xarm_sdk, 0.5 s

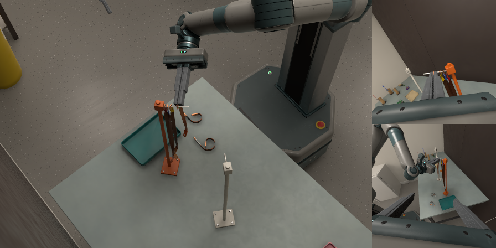R 652 -191 1303, -1 79 -61, 94 -20 -27, 128. L 719 195 1244, 68 72 -17, 67 -69 -26, 2. Camera 1094 870 2474, -25 -43 -87, -82 57 -5
right.set_servo_cartesian([651.9, -191.4, 1303.3, -156.4, -48.1, 60.2])
right.set_gripper_position(850)
left.set_servo_cartesian([718.9, 195.4, 1243.9, -123.0, -71.9, -11.7])
left.set_gripper_position(12)

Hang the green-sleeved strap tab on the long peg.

right.set_servo_cartesian([651.5, -190.9, 1303.6, -156.5, -48.1, 60.3])
left.set_servo_cartesian([720.8, 193.1, 1242.6, -123.1, -71.9, -11.7])
left.set_gripper_position(0)
